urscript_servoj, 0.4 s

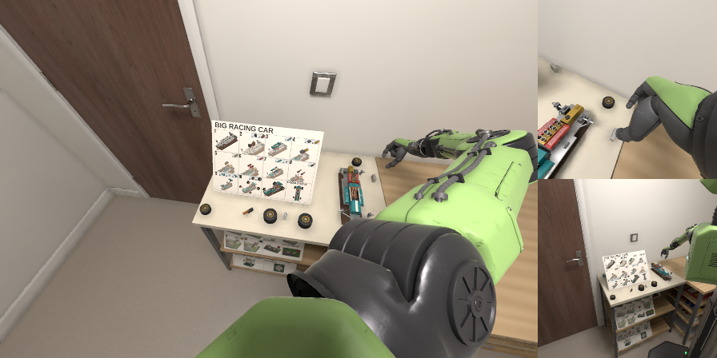R joints -51 83 42 32 126, 255 -765 134, 18 17 -97, 71 -70 1, 29, tips 15 16 124, 15 77 125, 6 44 74, -10 40 66. Torso joints 774. Base. Head -38 52. Camera 109 -47 722, 48 -38 -79, -61 -79 0
servoj([-0.8927, 1.4413, 0.7253, 0.5567, 2.2006])
rq_move(177)
set_thumb([0.015, 0.016, 0.124])
set_index([0.015, 0.077, 0.125])
set_middle([0.006, 0.044, 0.074])
set_ring([-0.010, 0.040, 0.066])
set_torso([0.774])
set_base([0.000, 0.000, 0.0000])
set_head([-0.6619, 0.9086])

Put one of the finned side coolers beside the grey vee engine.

servoj([-0.8956, 1.4488, 0.7133, 0.5773, 2.2088])
rq_move(176)
set_torso([0.726])
set_base([0.000, 0.000, -0.0003])
